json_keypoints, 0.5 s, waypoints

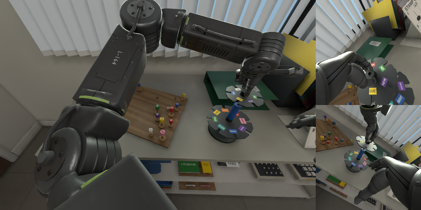R 508 -54 247, -13 12 -98, 71 70 0, 81, tips 13 -10 103, 18 89 104, 3 90 105, -11 90 102, -24 88 86. L 596 134 252, 7 -14 -99, -91 -42 0, 20, tips 13 -21 104, 20 -53 105, 5 -54 105, -9 -35 47, -18 -35 43. Base. Head 49 45. Camera 108 62 553, 46 54 -71, 76 -65 0
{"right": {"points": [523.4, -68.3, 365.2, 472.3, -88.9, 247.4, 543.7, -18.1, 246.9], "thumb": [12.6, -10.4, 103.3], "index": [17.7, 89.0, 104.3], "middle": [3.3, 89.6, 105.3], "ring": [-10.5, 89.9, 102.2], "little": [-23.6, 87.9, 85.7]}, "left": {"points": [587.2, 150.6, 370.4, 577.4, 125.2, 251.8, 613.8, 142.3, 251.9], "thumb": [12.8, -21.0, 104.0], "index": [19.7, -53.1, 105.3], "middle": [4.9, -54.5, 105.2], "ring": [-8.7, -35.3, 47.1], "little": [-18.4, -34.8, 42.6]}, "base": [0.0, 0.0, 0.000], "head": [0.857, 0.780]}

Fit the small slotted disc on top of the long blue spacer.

{"right": {"points": [523.4, -68.2, 365.2, 472.3, -88.9, 247.4, 543.7, -18.1, 246.9], "thumb": [12.5, -10.3, 103.3]}, "left": {"points": [588.4, 149.3, 357.7, 584.7, 128.5, 238.9, 607.7, 138.7, 239.0], "thumb": [13.7, -36.7, 99.4], "index": [18.4, -45.8, 103.2], "middle": [4.6, -48.0, 102.8], "ring": [-8.4, -35.0, 47.4], "little": [-18.0, -34.9, 43.3]}, "head": [0.855, 0.780]}
